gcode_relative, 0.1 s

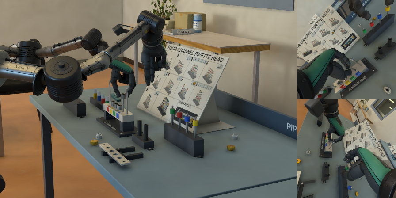R 612 -210 220, 1 1 -100, 49 87 1, 33, tips 15 23 124, 24 71 125, 6 71 125, -10 40 66, -22 39 60. L 593 -39 138, 1 0 -100, -99 17 -1, 14, tips 15 -30 125, 24 -58 126, 7 -59 126, -10 -41 61, -21 -40 55. Base. Camera -50 -1624 548, 41 88 -24, 91 -42 0

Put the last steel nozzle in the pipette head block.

T1 G91 G1 X0.0 Y0.0 Z0.0 A0.0 B0.0 C0.0 S33.1
T2 G91 G1 X-0.2 Y0.0 Z-1.4 A0.0 B0.0 C0.0 S0.0
